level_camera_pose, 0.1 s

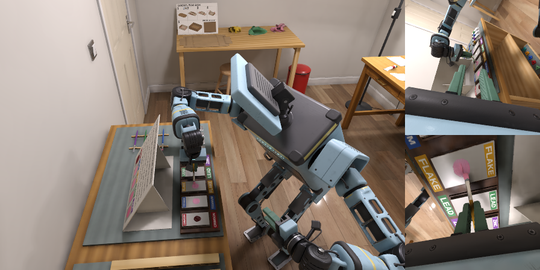R -51 886 858, -1 98 18, -100 0 -7, 8. L 209 780 538, -42 21 88, 22 97 -12, 28. Base. Camera 972, -1 63 78, 100 1 0
R487722465499598518400500493008 L552695385458521588522597488028 B500500500

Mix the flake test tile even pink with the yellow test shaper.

R489722464499598519400500493007
